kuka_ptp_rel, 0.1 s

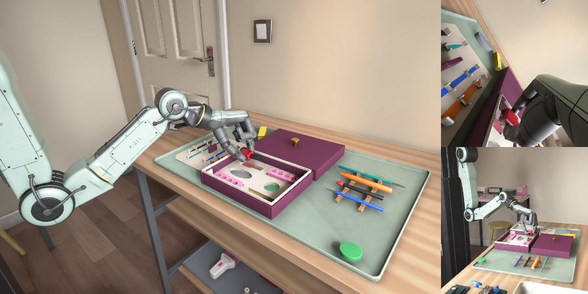R joints 3 -2 125 -6 -66 -24, 597 -51 58, 34 -36 -87, 93 25 26, 12, tips 20 33 149, 21 75 150, 8 54 76, -14 52 68. Torso joints 574. Camera 206 -623 422, 42 79 -45, 86 -50 -7

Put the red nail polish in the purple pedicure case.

PTP_REL {A1 0.13, A2 -0.32, A3 -0.65, A4 0.07, A5 0.98, A6 0.00}
GRIP(0.0)
